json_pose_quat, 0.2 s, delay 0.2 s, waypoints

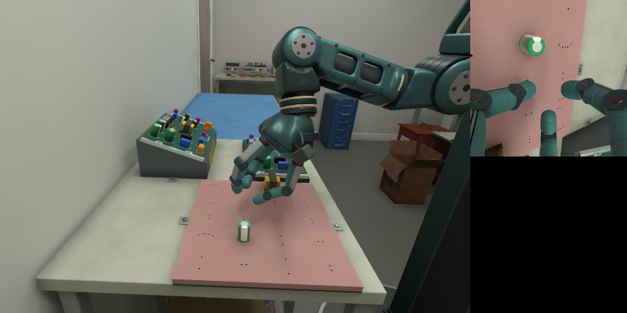R 497 -134 857, 49 -17 -85, 49 -75 44, 32, tips 0 -24 153, 21 12 152, -21 12 153. Base. Camera 696 234 1100, -38 -83 -40, -91 41 3
{"arm": {"position": [0.497, -0.134, 0.857], "rotation": [0.168, 0.912, 0.309, 0.212], "gripper": 0.032, "thumb": [0.000, -0.024, 0.153], "index": [0.021, 0.012, 0.152], "middle": [-0.021, 0.012, 0.153]}, "base": [0.000, 0.000, 0.000]}

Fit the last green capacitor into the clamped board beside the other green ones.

{"arm": {"position": [0.519, -0.102, 0.844], "rotation": [0.060, 0.963, 0.235, 0.118], "middle": [-0.021, 0.012, 0.152]}, "base": [0.000, 0.000, -0.001]}
